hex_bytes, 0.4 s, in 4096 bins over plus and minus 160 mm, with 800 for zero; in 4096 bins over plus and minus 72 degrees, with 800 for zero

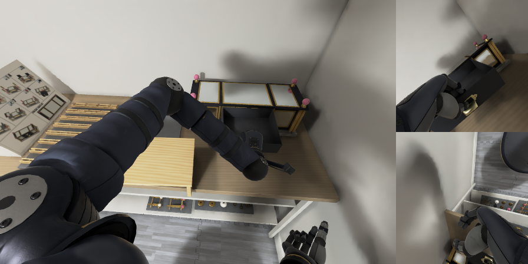R 309 496 133, 68 -3 74, 12 99 -7, 30, tips 15 24 124, 24 69 125, 6 69 125, -10 40 66, -21 39 59. L 214 550 456, 9 87 49, -21 49 -84, 1, tips 16 -37 124, 25 -54 125, 6 -50 125, -10 -43 56, -22 -42 51. Base. Head 34 46. Camera 671, 0 72 69, 100 0 0

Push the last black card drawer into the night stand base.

800800800800800800AFD8008008008008008008008008008008008008008008007C780781F7D480A803FFF800800800800800800800800800800800800800800800800800800800800
